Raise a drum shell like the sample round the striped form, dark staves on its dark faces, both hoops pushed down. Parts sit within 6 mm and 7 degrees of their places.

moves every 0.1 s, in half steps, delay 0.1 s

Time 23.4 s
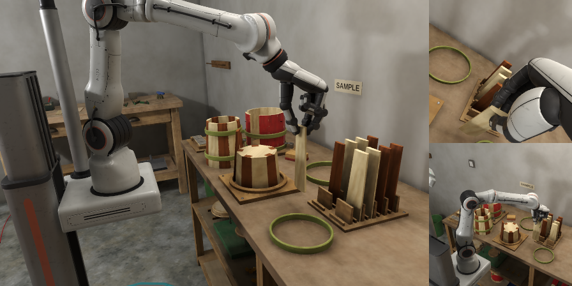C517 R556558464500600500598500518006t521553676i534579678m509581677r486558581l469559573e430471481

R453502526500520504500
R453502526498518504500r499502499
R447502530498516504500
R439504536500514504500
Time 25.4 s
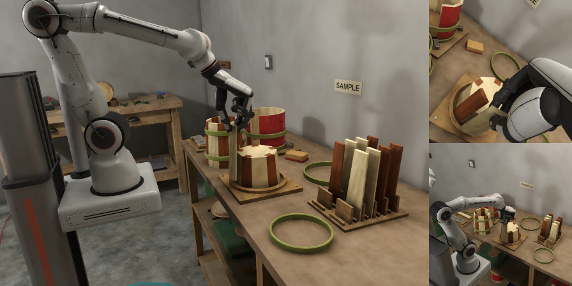C517 R512565506494600498595507529006t521553676i534579678m509581677r485561580l469560573e387473484

hold
hold
R500500498
R502500498
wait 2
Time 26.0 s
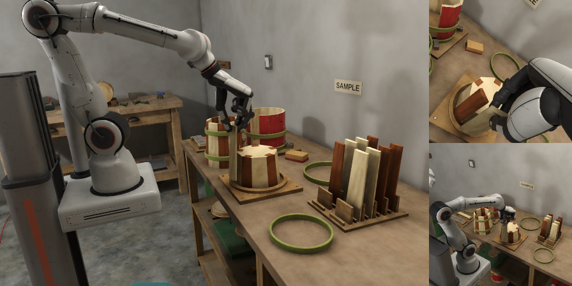C517 R512565506494600498595506529006t521553676i534579678m509581677r485561580l469560572e387473484

hold
R510498500500506506500
R520496503500512510500
R522498503502510506500
R514500502502504498500t501512497i498492497m500493497
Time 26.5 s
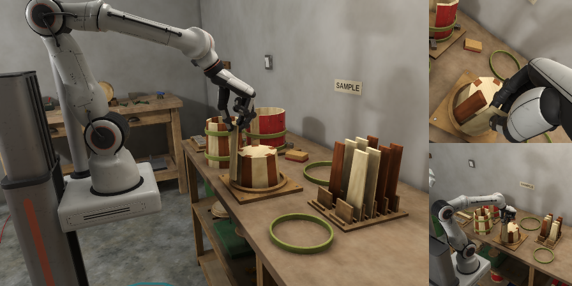C517 R514565506490599499596510525006t521553676i534579678m509581677r485561580l469560572e391472484

R506502500502500490500
R502506500502500488500
R500512500502500492500
R500518500
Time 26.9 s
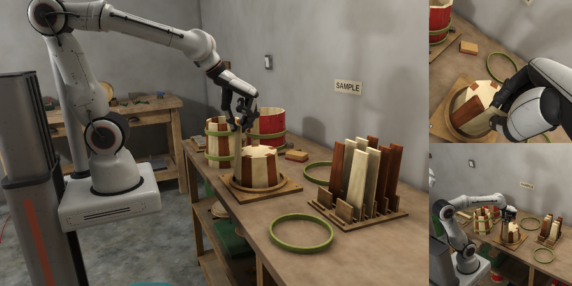C517 R517565507494600500597506524006t521553677i534579678m510581677r485561580l469560572e391472484

R500522500
R500524500500500502500
R500522500500500504500
R502518500498500504500
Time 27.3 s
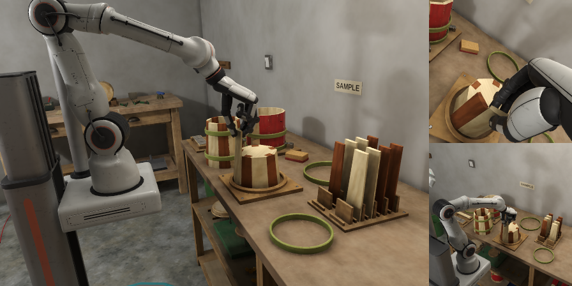C517 R517570507494600501597505524006t521553677i534579678m510581677r485561580l469560572e392472484

hold
hold
R500500498500500500500
hold
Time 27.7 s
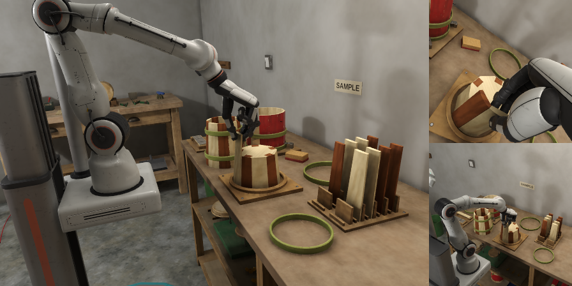C517 R517573507492600500597507524006t521552677i534579678m510580677r485561580l469560572e394471484

Rt501510497i499495498m499496498
R500502500t500503499i500498499m500499499
Rt500499500i500501500m500501500
R500504500t500499500i500501500m500501500
R500500500t500498500i500502500m500502500
R500482498t500498500i500503500m500503500
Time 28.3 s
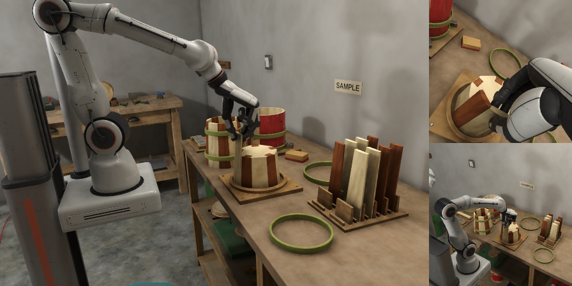C517 R517573507492600500597508524009t521550677i534580678m509582677r485561580l469560573e395471484

R500458498t500495500i500507500m500506500r500499502l500499502
R504444496r500500505l500500504
R510444492i500505500r500499506l500498505
R535464479r501495506l502497508
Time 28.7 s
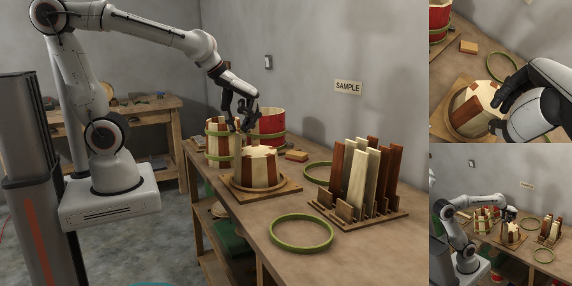C517 R517564506493600500597507524020t521545677i534587678m509587677r485560583l468559575e392472484

R561486464500498500500r501496506l502496505
R584500453500498498500t501500500m500500501r500499506l501499503
R590500447500498496500r499501505l500500503
R594500445500498496500r500500503
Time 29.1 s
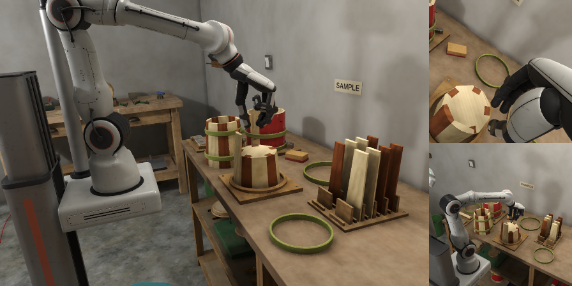C517 R532561498493600500597507525022t521545677i534588678m509588678r486557591l470556582e403470486

R594500445500498496500r500500502
R592504445498498494500l501500501
R592504445498498494500
R592504445500498494500
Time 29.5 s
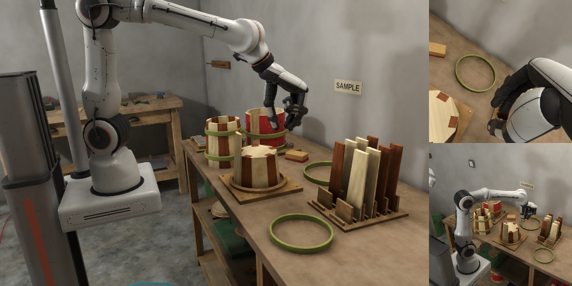C517 R553561486495600499596505527022t521545677i534588678m509588678r486557593l470556584e424470485

R588506447500498492500
R584508449
R580508453500500494500
R576508454500500494500
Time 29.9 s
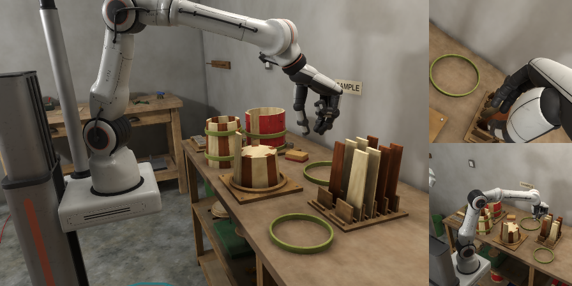C517 R572563475497600500596503528022t521545677i534588678m509588678r486557594l470556584e443474480

R567506460500498494500
R549504472
R531502483500500496500
R512500492
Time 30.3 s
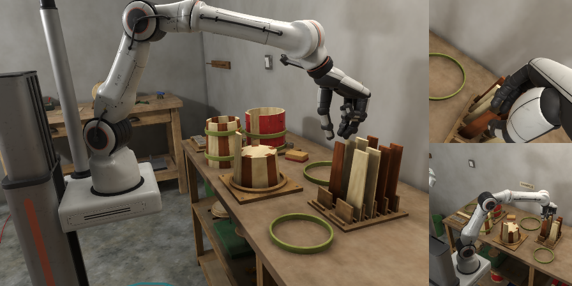C517 R586564467499600501596501530022t521545677i534588678m509588678r486557594l470556584e457481476

hold
hold
hold
hold
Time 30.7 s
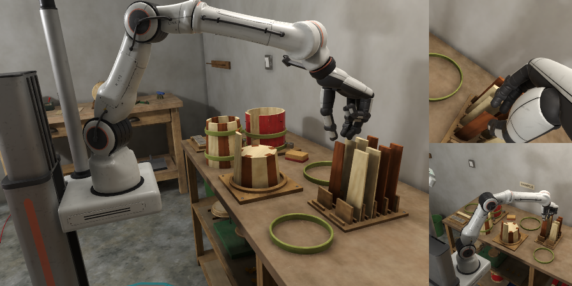C517 R587564466500600500596500529022t521545677i534588678m509588678r486557594l470556584e458482475

hold
R496496502
hold
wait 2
R496508502
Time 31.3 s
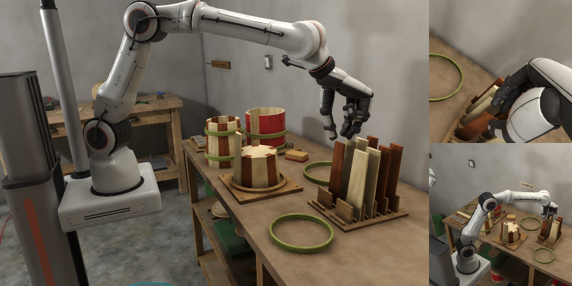C517 R587564467500600500596500529022t521545677i534588678m509588678r486557594l470556584e458481475

R496516502
R494518500
R492514500
R488512498
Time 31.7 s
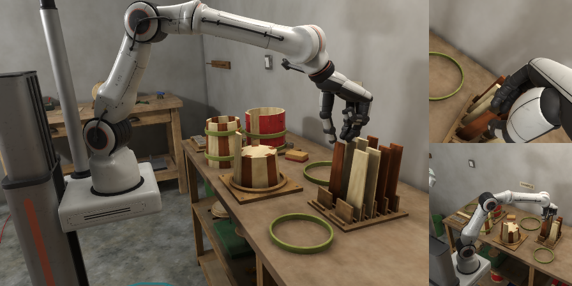C517 R586567467500600500596500529022t521545677i534588678m509588678r486557594l470556584e458481475

R486508496
R484510495
R482512495
R480514495
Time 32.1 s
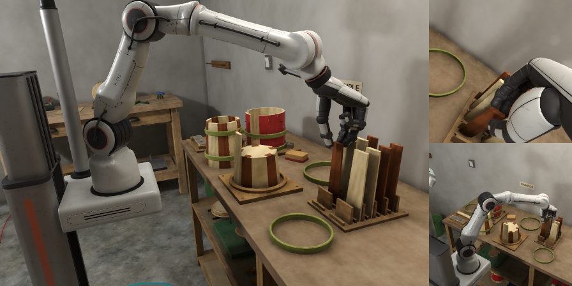C517 R584570466500600500596500529022t521545677i534588678m509588678r486557594l470556584e457481475

R482512495
R488506498
hold
R496498500
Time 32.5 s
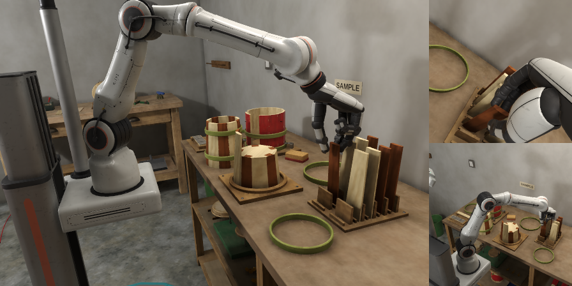C517 R581573465500600500596500529022t521545677i534588678m509588678r486557594l470556584e455480475

hold
R498498500t500504500i500498500m500496500
Rt500506500i500496500m500494500
Ri500496500m500494500
